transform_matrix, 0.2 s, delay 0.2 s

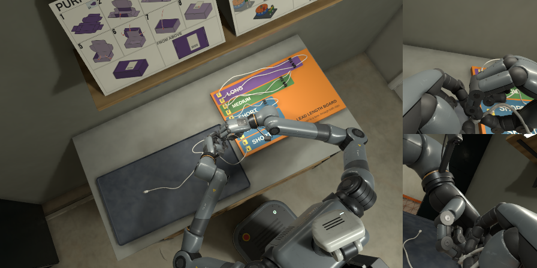R 563 -41 166, 13 63 -77, 51 62 59, 0, tips 17 30 108, 24 49 109, 6 44 75, -13 40 67. L 559 -39 153, -18 -73 -66, -98 6 19, 0, tips 16 -35 108, 25 -55 109, 6 -45 64, -13 -42 56. Base. Camera 286 218 1508, 25 -14 -96, -63 -77 -5
right matrix: -0.848 0.514 0.130 0.563 0.472 0.619 0.628 -0.041 0.242 0.594 -0.767 0.166; gripper: 0.000; thumb: 0.017 0.030 0.108; index: 0.024 0.049 0.109; middle: 0.006 0.044 0.075; ring: -0.013 0.040 0.067
left matrix: 0.099 -0.979 -0.177 0.559 -0.678 0.064 -0.732 -0.039 0.728 0.193 -0.658 0.153; gripper: 0.000; thumb: 0.016 -0.035 0.108; index: 0.025 -0.055 0.109; middle: 0.006 -0.045 0.064; ring: -0.013 -0.042 0.056
base: 0.000 0.000 0.000

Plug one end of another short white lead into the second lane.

right matrix: -0.848 0.514 0.130 0.563 0.472 0.619 0.628 -0.041 0.242 0.593 -0.768 0.166; thumb: 0.018 0.043 0.103; index: 0.023 0.040 0.103; middle: 0.006 0.044 0.070; ring: -0.013 0.040 0.062
left matrix: 0.099 -0.979 -0.177 0.559 -0.678 0.063 -0.732 -0.039 0.728 0.192 -0.658 0.153; thumb: 0.018 -0.044 0.102; index: 0.024 -0.046 0.103; ring: -0.013 -0.042 0.057
